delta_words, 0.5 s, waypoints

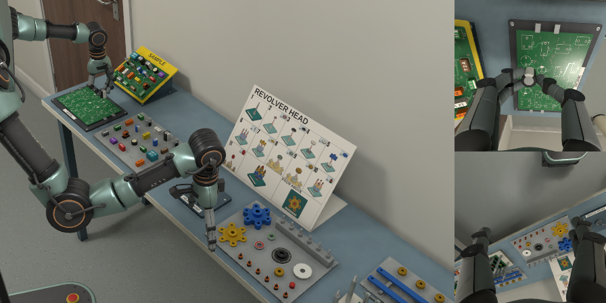R -1 1002 930, 0 100 0, -30 0 95, 126, tips 0 -75 146, 12 74 147, -12 74 147. L -402 1176 1743, 1 100 1, -73 2 -68, 16, tips 0 17 145, 12 -16 147, -12 -16 147. Base. Camera 1245, 4 64 77, 100 -6 0

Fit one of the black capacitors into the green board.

R right 0 tipaway 0 L left 13 down 23 away 28 tipaway 0 close 15t500492497i500507498m500506498 B500500500
